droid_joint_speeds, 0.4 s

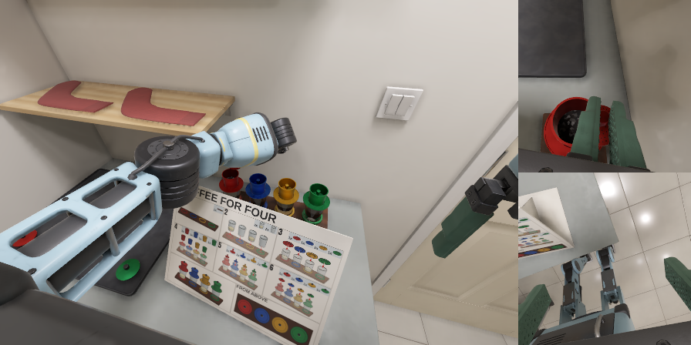R joints 129 50 -77 128 -57 104 -88, 299 -197 414, 0 0 -100, -14 -99 0, 110. L joints 100 3 -101 37 -131 98 111, 668 249 202, 19 74 -64, 97 -24 0, 10. Torso joints 486. Base. Head 15 40. Camera 136 22 619, 74 20 -64, 26 -97 0

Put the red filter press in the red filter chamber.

[0.00, -0.01, 0.00, 0.00, 0.00, 0.00, 0.01, 0.00, 0.01, 0.17, 0.00, 0.34, 0.00, 0.10, 0.13, 1.00, 0.000, 0.000, 0.000, 0.000, 0.00, 0.00]
